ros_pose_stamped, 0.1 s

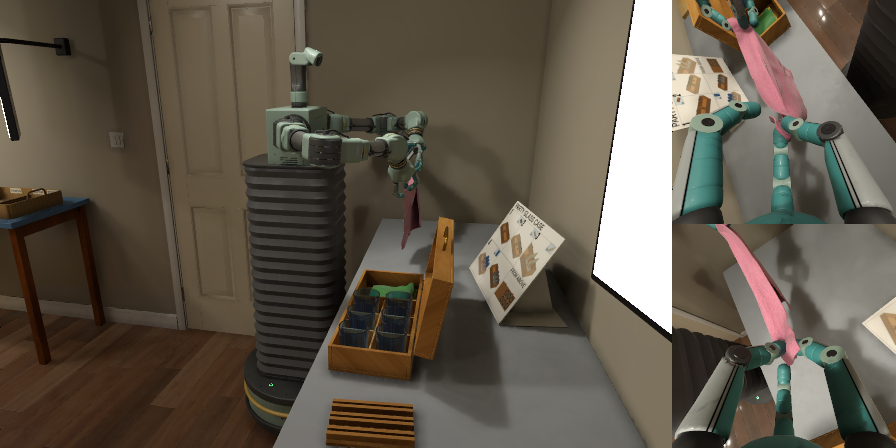R 464 -133 305, 16 68 -71, 50 -68 -54, 16, tips 0 -4 144, 7 7 145, -29 17 147. L 471 87 336, 1 -66 -75, -99 8 -8, 20, tips 0 5 144, 33 -19 147, -6 -8 144. Base. Camera 572 -1774 670, -21 93 -29, 98 22 -1
right_pose: {position: {x: 0.4636, y: -0.1333, z: 0.3053}, orientation: {x: -0.900, y: -0.217, z: -0.170, w: 0.339}}
right_gripper: {position: 0.0164}
right_thumb: {thumb_x: 0.0000, thumb_y: -0.0044, thumb_z: 0.1441}
right_index: {index_x: 0.0070, index_y: 0.0075, index_z: 0.1449}
right_middle: {middle_x: -0.0294, middle_y: 0.0170, middle_z: 0.1467}
left_pose: {position: {x: 0.4711, y: 0.0870, z: 0.3356}, orientation: {x: 0.624, y: -0.698, z: 0.264, w: 0.232}}
left_gripper: {position: 0.0195}
left_thumb: {thumb_x: 0.0000, thumb_y: 0.0046, thumb_z: 0.1440}
left_index: {index_x: 0.0331, index_y: -0.0190, index_z: 0.1466}
left_middle: {middle_x: -0.0063, middle_y: -0.0084, middle_z: 0.1445}
base: {forward: 0.0000, left: 0.0000, turn_left: 0.000}

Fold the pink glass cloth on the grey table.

right_pose: {position: {x: 0.4404, y: -0.1438, z: 0.3065}, orientation: {x: -0.895, y: -0.271, z: -0.143, w: 0.325}}
right_gripper: {position: 0.0018}
right_thumb: {thumb_x: 0.0000, thumb_y: 0.0029, thumb_z: 0.1405}
right_index: {index_x: -0.0016, index_y: -0.0009, index_z: 0.1391}
right_middle: {middle_x: -0.0296, middle_y: 0.0172, middle_z: 0.1468}
left_pose: {position: {x: 0.4440, y: 0.0824, z: 0.3224}, orientation: {x: 0.610, y: -0.712, z: 0.262, w: 0.228}}
left_gripper: {position: 0.0046}
left_thumb: {thumb_x: 0.0000, thumb_y: -0.0020, thumb_z: 0.1403}
left_index: {index_x: 0.0326, index_y: -0.0183, index_z: 0.1465}
left_middle: {middle_x: 0.0019, middle_y: 0.0011, middle_z: 0.1384}
base: {forward: -0.0001, left: 0.0000, turn_left: 0.001}
